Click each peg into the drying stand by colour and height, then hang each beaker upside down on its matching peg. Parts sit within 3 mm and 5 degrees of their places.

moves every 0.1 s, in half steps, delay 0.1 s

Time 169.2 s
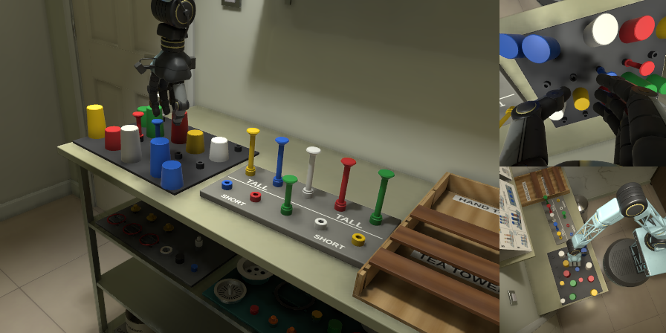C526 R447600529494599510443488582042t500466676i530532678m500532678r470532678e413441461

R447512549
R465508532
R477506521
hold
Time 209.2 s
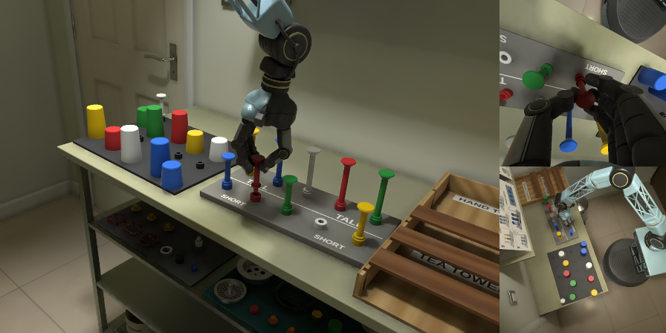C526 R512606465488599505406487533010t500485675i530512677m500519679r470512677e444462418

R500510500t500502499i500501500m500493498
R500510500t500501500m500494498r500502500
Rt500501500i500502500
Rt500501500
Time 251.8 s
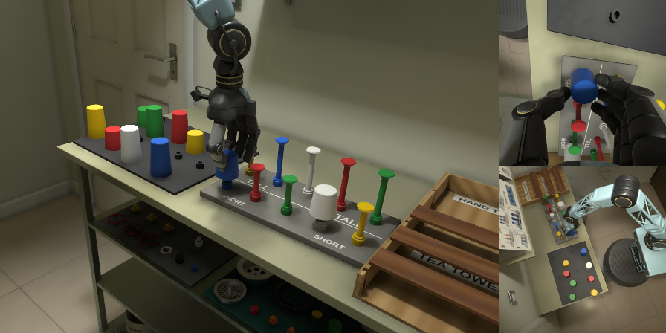C526 R495608477504600506551492586046t500466676i530529678m500536679r470529678e426446449

Rt500492500i500510500m500507500r500510501
Rm500504500
Rt500497500m500501500r500505500
R500496500m500498500
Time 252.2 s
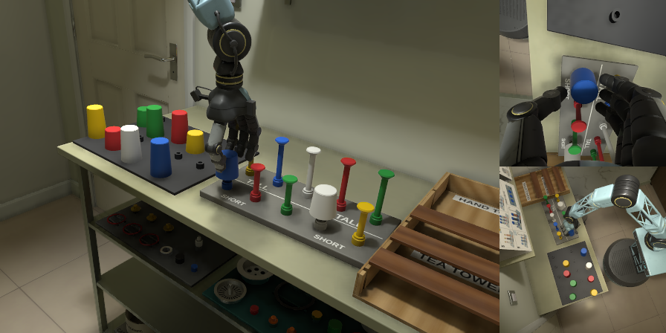C526 R495608477504600506551492586059t500459676i530539678m500541678r470538678e426446449

R500488500
R499478502
R497462505
R491450513
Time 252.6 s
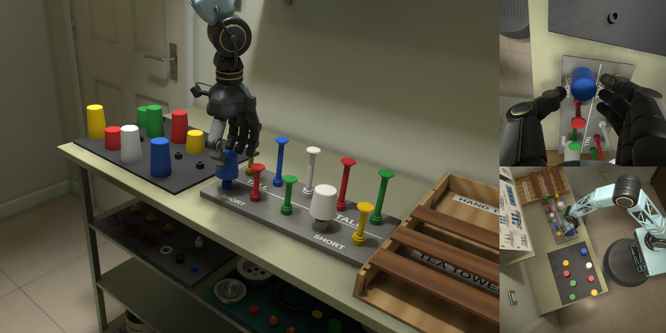C526 R494603477504600506551492586058t500458676i530539678m500540678r470539678e423444449

R482444531500498500500
R469448551500496500500
R462462570499492502500
R457482584499490502500
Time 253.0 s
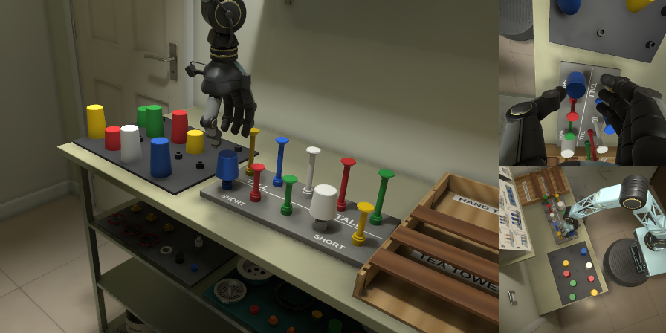C526 R490594485505600507549492587058t500458676i530539678m500540678r470539678e416439450

R459502593497488501500
R460518595499486502500
R461530597499486502500
R464536596499486502500
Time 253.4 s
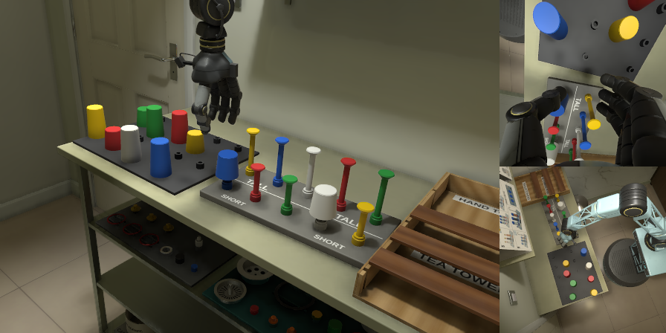C526 R482595504503600506541494591058t500458676i530539678m500540678r470539678e413439459

R462540595500486500500
R464540593500486500500
R465542587500488500500
R468540582500490500500
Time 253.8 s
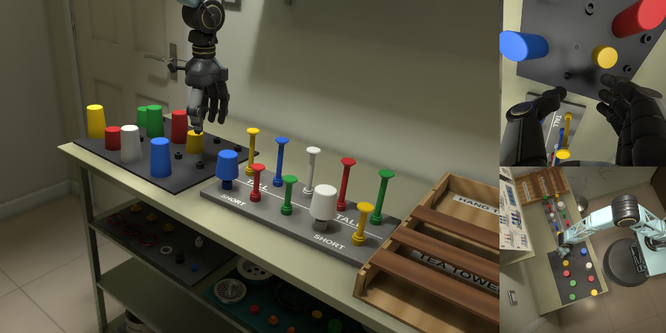C526 R473604525502600505531495595058t500458676i530539678m500540678r470539678e414447474

R472534570500492500500
R477526554
R484518535
R491512521
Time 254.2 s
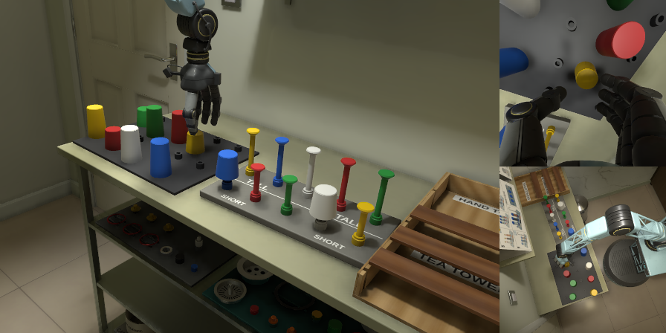C526 R468610537501600504528496596058t500458676i530539678m500540678r470539678e414452482

hold
R499500502
hold
R500500500500498500500
hold
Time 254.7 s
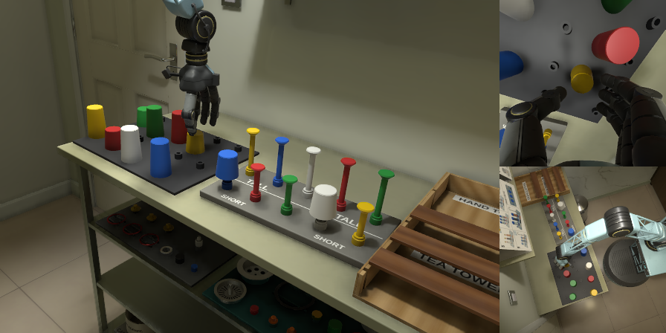C526 R468611538502600505528495596058t500458676i530539678m500540678r470539678e414453483

hold
hold
R500508500
R500520500
R500534500
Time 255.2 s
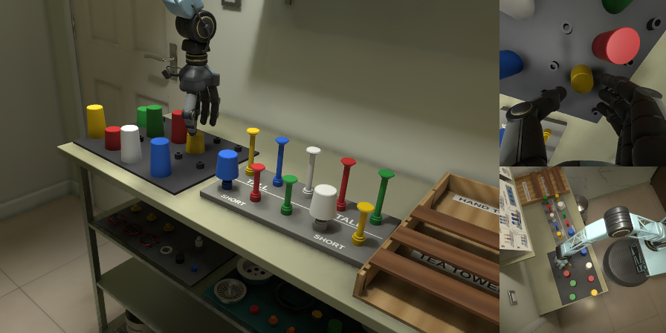C526 R468611538502600505527495596058t500458676i530539678m500540678r470539678e414453483

R500540500t500502500i500498500m500498500r500498500
R500532500t500505500i500495500m500494500r500495500
R498520499t500509500i500491500m500491500r500492500
Rt500505500i500495500m500494500r500495500
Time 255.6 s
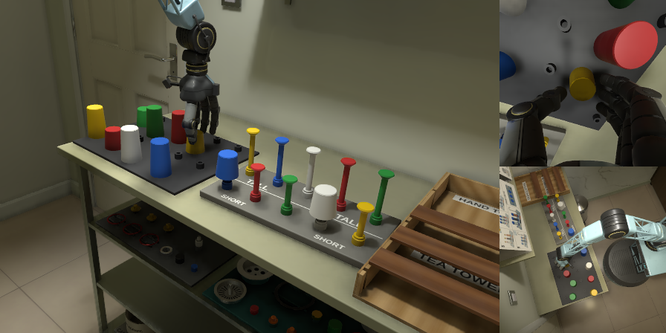C526 R468619538501600504527495596052t500461676i530536678m500536678r470537678e417458486

Rt500505500i500495500m500494500r500495500
Rt500501500i500499500m500499500r500501500
R500500500t500507498i500497499m500496498r500498499
Rt500513497i500495499m500493498r500495499
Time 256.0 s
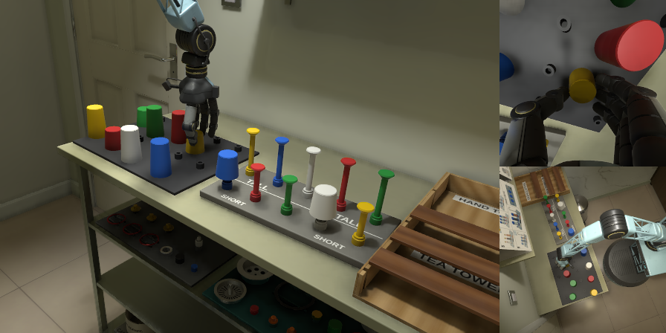C526 R468619538502600505527495596044t500465676i530531678m500532679r470532678e417458486

Rt500516495i500493498m500491497r500493498
R500498500t500513496i500495499m500490498
R500488500t500513496i500494498m500486497r500495499
R501476498i500493499m500485497
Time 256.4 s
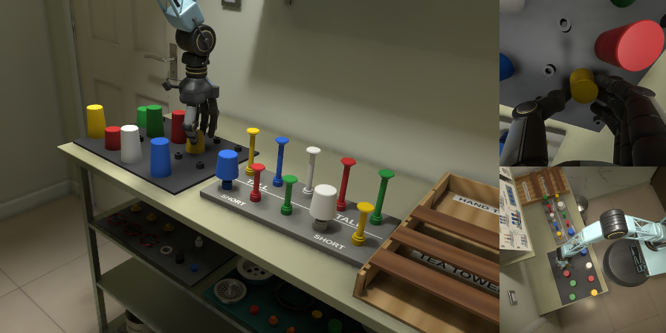C526 R468619538502600505527495596041t500469675i530528677m500534678r470526676e417457485

R509454487
R517436473
R530424453
R540420438t500511497i500495498m500486497
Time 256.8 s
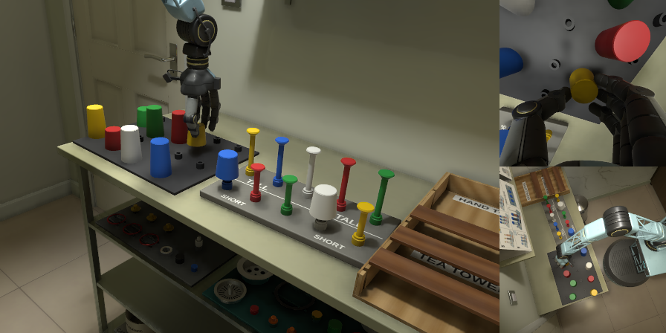C526 R470609535502600505527495596040t500469675i530527678m500533678r470523676e414450478

R549424424t500509498i500496499m500487497r500502501
R552428419499502502500t500510498i500495499r500501501e491464440
R555434419e494470444
R558438418t500510498i500496499e498474444
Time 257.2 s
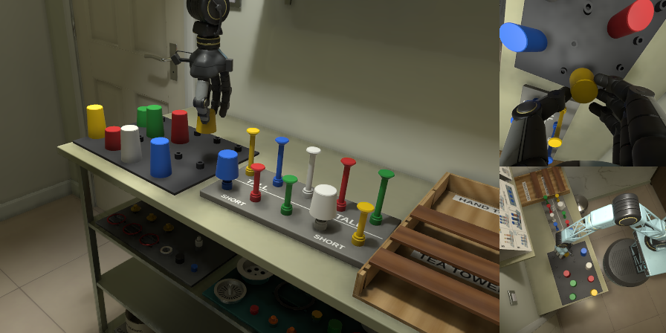C526 R480593519502600505528495596041t500469675i530527678m500533678r470524677e413442465

R560446415e504480446
R564452413500502500500t500508498i500497499m500489498r500501500e508486451
R568462413m500491498r500502500
R573470414t500507498i500498499
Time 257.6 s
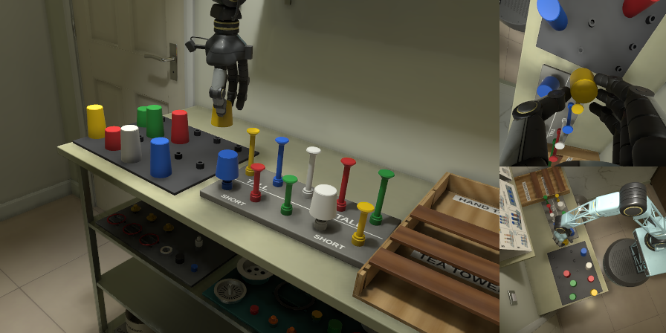C526 R493582502502600505529495596041t500468676i530527678m500533679r470525677e414439454

R575482413t500506498m500490498
R578492412500502500500
R580500413t500508498i500497499m500489498
R581506415t500510497i500496499r500499500
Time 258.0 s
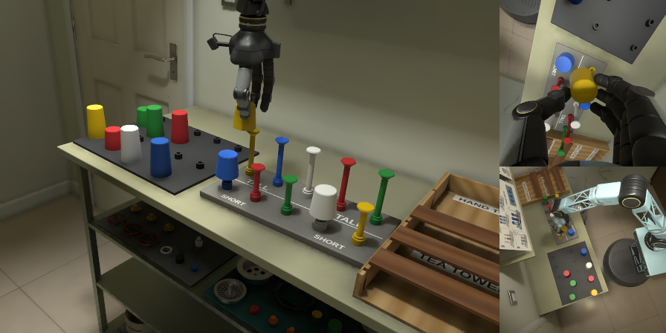C526 R506579486501600505529495596041t500468676i530527677m500533679r470526677e419441448

R582510417498502499500t500511497m500488497
R582514417r500498500
R584514418500502500500i500496499
R585514417
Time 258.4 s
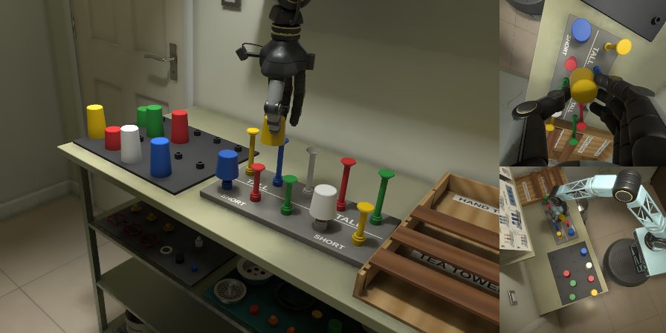C526 R525581467501600505530495595041t500468675i530527677m500533679r470525677e432450439

R584514418
R583516420499502497500t500509498r500501500
R583516420
R584518418i500497499m500489497
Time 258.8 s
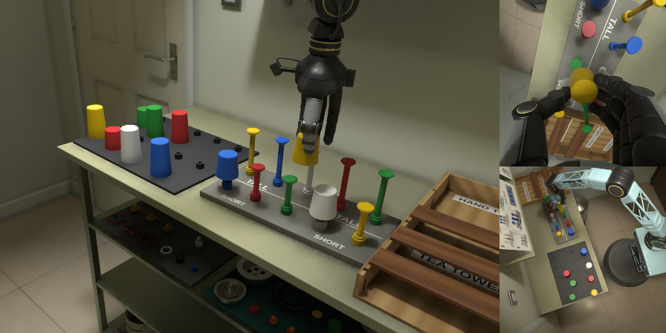C526 R541584452501600505531495595041t500468675i530527677m500533679r470524677e440458433

R581518419t500509498
R578520424500502500500
R567518434
R554518449
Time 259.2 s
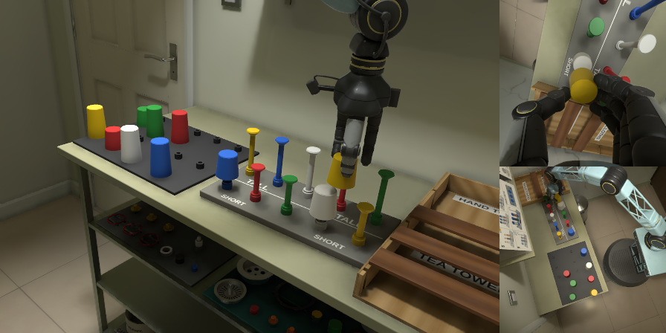C526 R559588433501600505532495595041t500468676i530527677m500532678r470525677e453476424

R536512466
R523508479
hold
R502500497
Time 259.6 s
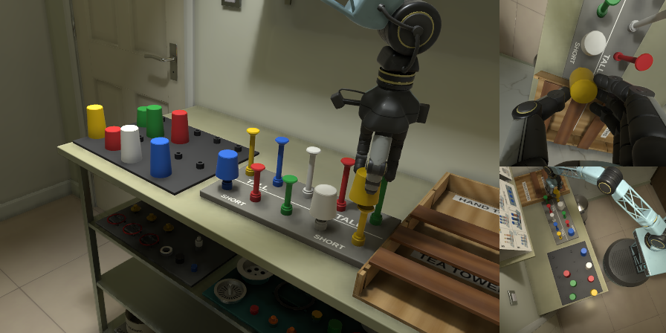C526 R567591427501600505532495595041t500468676i530527677m500532678r470525677e457482421

hold
hold
hold
R500500500
hold
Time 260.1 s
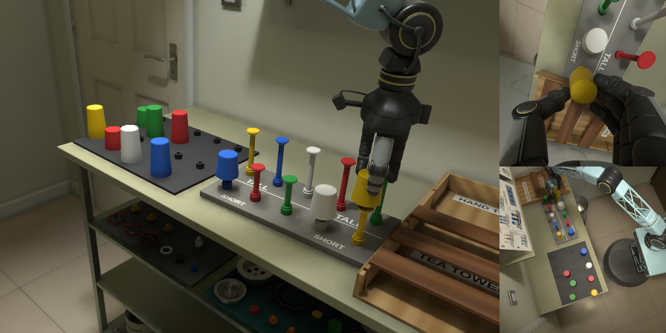C526 R567590427501600505532495595041t500468676i530527677m500532678r470525677e457482421

hold
R501510498502500497500
R502520497503500495500
R502536497
R502548501
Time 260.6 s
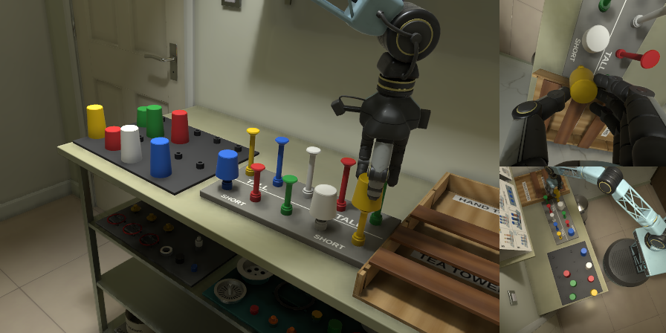C526 R567594426504600506532493594041t500468676i530527677m500532678r470525677e457483420

R501556503
R499550502
R497540501
R499530502t500507498m500492498
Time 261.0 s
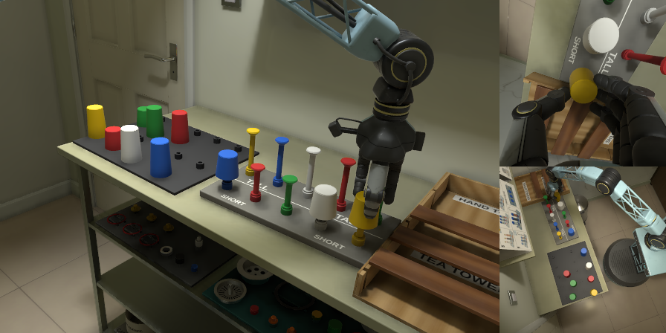C526 R567604426503600506532493594041t500468676i530527677m500532678r470525677e459487420

R502520501t500502500i500499500m500497500
R500512500t500499500i500501500m500501500
Rr500501500
Rt500499500i500501500m500501500r500502500
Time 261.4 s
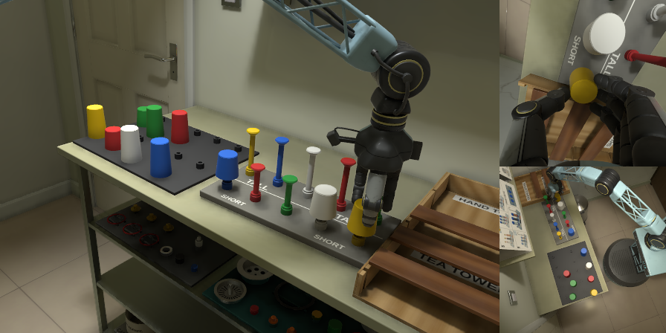C526 R567607426504600506532493594044t500467676i530528677m500534679r470525677e460489420

Rt500499500i500501500r500502500
Rt500497500i500504500m500503500r500504500
Rt500492500i500510501m500507500r500509501
Rt500491500i500511501m500508500r500511501
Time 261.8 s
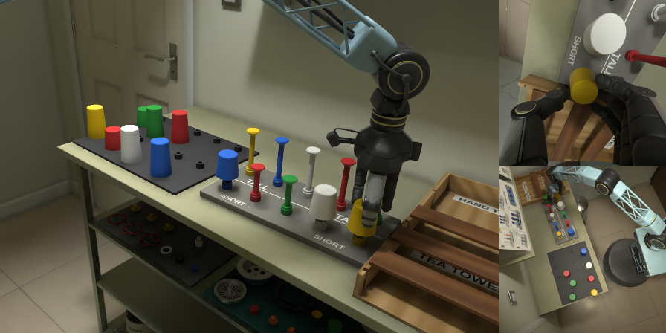C526 R567608426503600506532493594050t500464676i530532677m500537679r470530677e460489420

R500500500t500494500i500507501m500504500
Rt500498500i500503500m500500499r500505500
R500498500
R500488500
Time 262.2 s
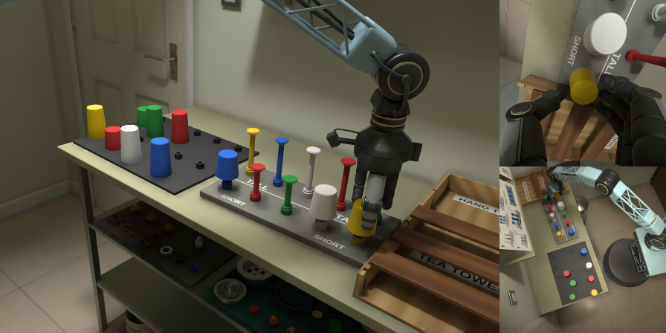C526 R567608426503600506532493594058t500458676i530539678m500540678r470538678e460489420

R499474502
R495454504
R485440509
R465440520
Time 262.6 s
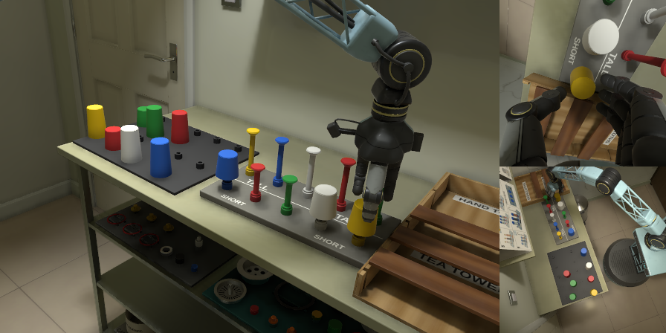C526 R566600427504600506532493594058t500458676i530539678m500540678r470539678e458484420

R444452535
R424468551
R410480558
R402492560
